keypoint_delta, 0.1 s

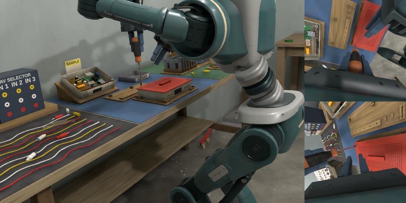R -5 228 1254, -54 73 -42, 45 67 58, 21. L -75 167 1206, 1 100 1, 82 -1 -57, 29. Base. Camera 376, -3 31 95, 100 8 0

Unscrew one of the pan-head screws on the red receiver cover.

R500500500 L501500500468500509531500489
